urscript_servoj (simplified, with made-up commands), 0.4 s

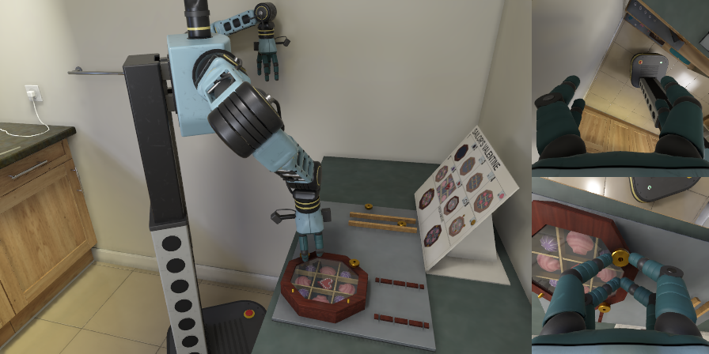R joints 51 96 -103 134 -135 51 161, 244 -348 63, 8 -2 -100, 27 96 0, 18, tips 18 -17 131, 19 18 131, -19 6 127, -19 -6 127. L joints 85 94 -63 129 -75 107 -53, 322 358 376, 0 0 -100, 0 -100 0, 106, tips 19 61 131, 19 -61 131, -19 -61 131, -19 61 131. Torso joints 840. Base. Camera -32 -1072 662, 20 87 -44, 97 -24 -4
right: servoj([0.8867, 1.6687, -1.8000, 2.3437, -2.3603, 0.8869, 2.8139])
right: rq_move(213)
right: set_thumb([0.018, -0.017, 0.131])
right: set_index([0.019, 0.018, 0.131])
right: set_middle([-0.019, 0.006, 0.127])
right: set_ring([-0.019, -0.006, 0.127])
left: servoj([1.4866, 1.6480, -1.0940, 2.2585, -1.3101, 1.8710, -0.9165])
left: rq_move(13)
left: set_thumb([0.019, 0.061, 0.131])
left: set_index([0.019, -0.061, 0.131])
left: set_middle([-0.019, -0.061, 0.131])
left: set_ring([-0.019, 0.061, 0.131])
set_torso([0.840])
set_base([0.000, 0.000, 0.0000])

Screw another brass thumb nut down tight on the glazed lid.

right: servoj([0.8657, 1.6693, -1.7781, 2.3454, -2.3417, 0.8647, 2.4923])
right: rq_move(203)
right: set_thumb([0.018, -0.020, 0.131])
right: set_index([0.019, 0.021, 0.131])
right: set_middle([-0.019, 0.009, 0.127])
right: set_ring([-0.019, -0.009, 0.127])
left: servoj([1.4864, 1.6488, -1.0942, 2.2587, -1.3103, 1.8699, -0.9171])
